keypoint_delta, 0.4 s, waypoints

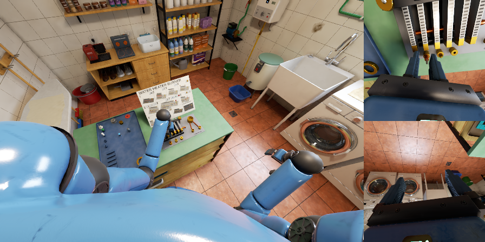R 480 611 185, 30 90 31, -70 -1 71, 94. L -99 749 398, 0 100 0, 99 0 13, 26. Base. Camera 1718, 0 82 57, 100 0 0

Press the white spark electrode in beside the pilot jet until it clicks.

R499500500501499500501499500 L347502514495501514503500486 B500500500
